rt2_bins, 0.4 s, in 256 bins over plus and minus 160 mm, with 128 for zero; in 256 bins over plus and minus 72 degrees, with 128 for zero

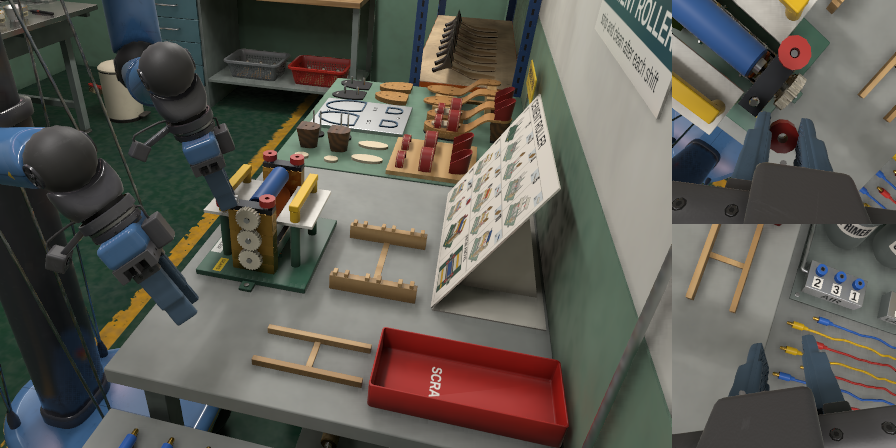R 446 -320 1006, 57 0 -82, 41 -87 28, 33. L 396 -71 1019, 26 14 -96, 50 -87 0, 25. Base. Camera 745 -787 1467, -18 82 -54, 97 24 3

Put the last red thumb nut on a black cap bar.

0 128 128 128 128 128 128 166 132 155 135 128 128 128 220 128 128 128
